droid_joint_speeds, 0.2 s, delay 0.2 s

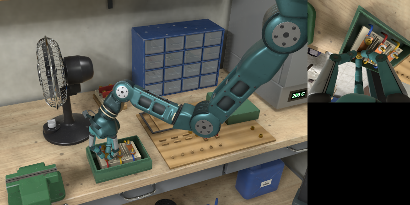R joints -19 22 87 23 -76 145, 516 192 76, 0 0 -100, -57 -82 0, 13, tips 0 -14 154, 13 8 154, -13 8 154. Torso joints 824. Base. Camera -112 836 833, 48 -70 -53, -82 -57 2

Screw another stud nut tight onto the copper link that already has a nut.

[0.04, 0.49, -0.85, 0.35, -1.09, -1.95, 1.00, 0.000, 0.021, -0.005, -0.041, -0.022, -0.006, 0.034, -0.021, -0.004, 0.000, 0.000, 0.000, 0.00]
